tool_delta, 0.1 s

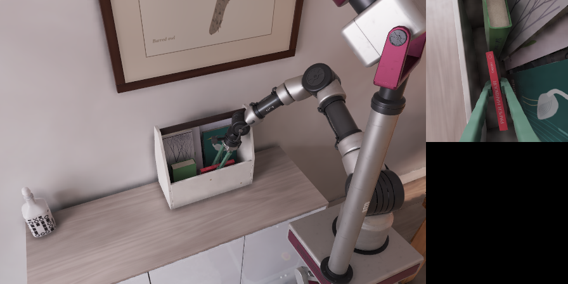R 14 1073 1106, -36 93 2, -40 -17 90, 14. Camera 1178, 0 64 77, 100 0 0

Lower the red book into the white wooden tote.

R494502505500500501487
